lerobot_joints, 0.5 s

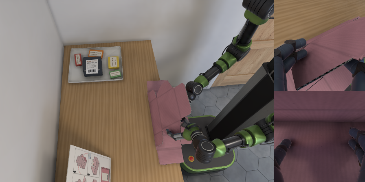R joints -30 -21 99 43 -22 61, 454 -36 20, 83 1 -56, 5 -100 7, 111, tips 0 -65 146, 12 63 147, -12 65 146. L joints 12 -14 112 67 -103 37, 442 102 130, 54 -55 -63, -63 -77 13, 49, tips 0 34 146, 12 -33 147, -12 -31 146. Torso joints 722. Base. Camera 720 470 1123, -10 -52 -85, -99 13 4
{"right_j1.pos": -30.2, "right_j2.pos": -21.4, "right_j3.pos": 98.6, "right_j4.pos": 43.1, "right_j5.pos": -21.9, "right_j6.pos": 61.3, "right_grip.pos": 88, "right_thumb_x.pos": 0.0, "right_thumb_y.pos": -64.6, "right_thumb_z.pos": 145.6, "right_index_x.pos": 11.5, "right_index_y.pos": 62.9, "right_index_z.pos": 146.6, "right_middle_x.pos": -11.5, "right_middle_y.pos": 64.5, "right_middle_z.pos": 146.5, "left_j1.pos": 11.5, "left_j2.pos": -13.6, "left_j3.pos": 111.7, "left_j4.pos": 67.4, "left_j5.pos": -103.1, "left_j6.pos": 36.6, "left_grip.pos": 39, "left_thumb_x.pos": 0.0, "left_thumb_y.pos": 33.9, "left_thumb_z.pos": 145.8, "left_index_x.pos": 11.5, "left_index_y.pos": -32.9, "left_index_z.pos": 146.8, "left_middle_x.pos": -11.5, "left_middle_y.pos": -31.0, "left_middle_z.pos": 146.3, "t1.pos": 721.5, "forward.pos": 0.0, "left.pos": 0.0, "turn_left.pos": 0.0}

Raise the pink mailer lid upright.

{"right_j1.pos": -30.2, "right_j2.pos": -20.8, "right_j3.pos": 96.9, "right_j4.pos": 42.6, "right_j5.pos": -21.8, "right_j6.pos": 62.0, "right_grip.pos": 76, "right_thumb_x.pos": 0.0, "right_thumb_y.pos": -62.5, "right_thumb_z.pos": 146.6, "right_index_x.pos": 11.5, "right_index_y.pos": 63.0, "right_index_z.pos": 146.1, "right_middle_x.pos": -11.5, "right_middle_y.pos": 55.3, "right_middle_z.pos": 147.5, "left_j1.pos": 11.5, "left_j2.pos": -1.6, "left_j3.pos": 102.3, "left_j4.pos": 74.8, "left_j5.pos": -107.5, "left_j6.pos": 51.9, "left_grip.pos": 38, "left_thumb_x.pos": 0.0, "left_thumb_y.pos": 33.9, "left_thumb_z.pos": 145.7, "left_index_x.pos": 11.5, "left_index_y.pos": -33.2, "left_index_z.pos": 146.9, "left_middle_x.pos": -11.5, "left_middle_y.pos": -29.5, "left_middle_z.pos": 146.1, "t1.pos": 720.6, "forward.pos": -0.1, "left.pos": 0.0, "turn_left.pos": 0.0}
